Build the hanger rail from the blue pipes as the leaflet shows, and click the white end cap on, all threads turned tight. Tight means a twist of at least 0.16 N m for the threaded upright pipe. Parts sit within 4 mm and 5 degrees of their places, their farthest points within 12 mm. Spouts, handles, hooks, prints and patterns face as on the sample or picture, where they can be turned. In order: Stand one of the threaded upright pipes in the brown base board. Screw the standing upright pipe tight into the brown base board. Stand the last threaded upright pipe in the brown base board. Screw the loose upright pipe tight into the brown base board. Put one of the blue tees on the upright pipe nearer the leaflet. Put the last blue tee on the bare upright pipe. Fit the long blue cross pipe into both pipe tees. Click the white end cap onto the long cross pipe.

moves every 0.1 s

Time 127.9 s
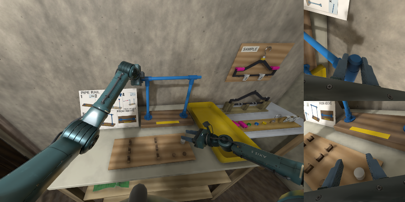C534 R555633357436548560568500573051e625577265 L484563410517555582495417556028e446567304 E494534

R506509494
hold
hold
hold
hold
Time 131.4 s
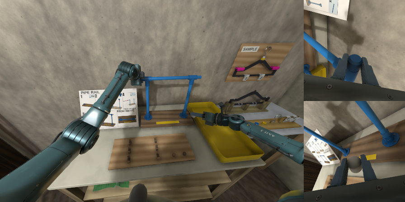C534 R571605380437535569573557538028e626569272 L484563410517555582495417556028e447567304 E494534

R526455536488513525500
R525456536489512525500
R526454537489511526500
R526455537490511526500
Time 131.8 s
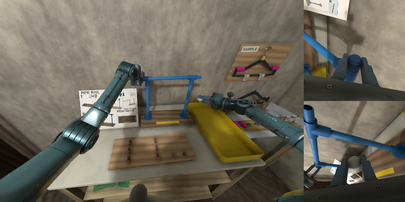C534 R581588394438525575553583517028e623566280 L484563410517555582495417556028e447567304 E494534

R526455538490511526500
R526456538490511526500
R521459536491510524500
R513467532493508519500
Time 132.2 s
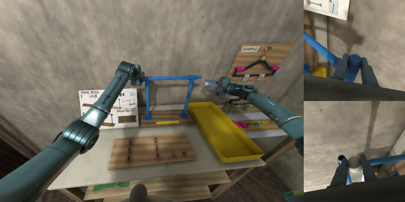C534 R592566412444511582514599496028e616562292 L484563410517555582495417556028e447567304 E494534

R503478525495506513500
R495490515
R493499506
R497501502
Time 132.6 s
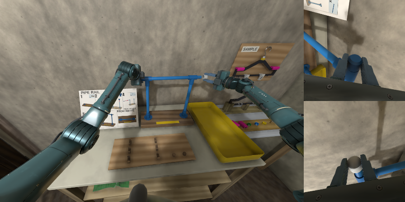C534 R592560419447508584502600491028e611559298 L484563410517555582495417556028e447567304 E494534

R499501500500500500500
hold
hold
R500501500
R497501501
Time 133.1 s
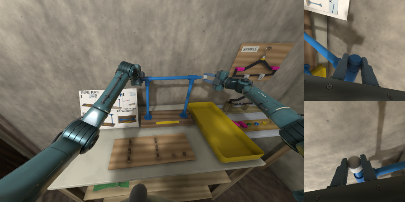C534 R591561419447508584502600491028e611559298 L484563410517555582495417556028e447567304 E494534

R493500500
R491500500
R490501499
R490500499
